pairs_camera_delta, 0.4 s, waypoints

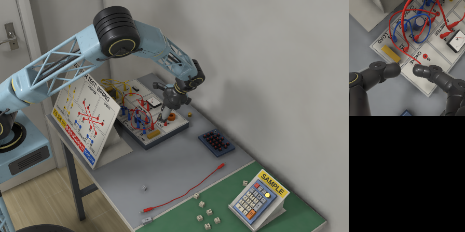R -53 -11 1875, -43 54 73, 21 -72 66, 19, tips 0 -22 158, 30 125 157, 0 20 160, -30 125 157. Base. Camera 1358, 1 -76 -65

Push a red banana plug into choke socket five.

position x=+45 y=+1 z=-45 rotation rx=-6.8 ry=+23.5 rz=+11.3 grip=+1 thumb thumb_x=+0 thumb_y=+0 thumb_z=+0 index index_x=+0 index_y=+0 index_z=+0 middle middle_x=+0 middle_y=+0 middle_z=+0 ring ring_x=+0 ring_y=+0 ring_z=+0 | base forward=+0 left=+0 turn_left=+0.0
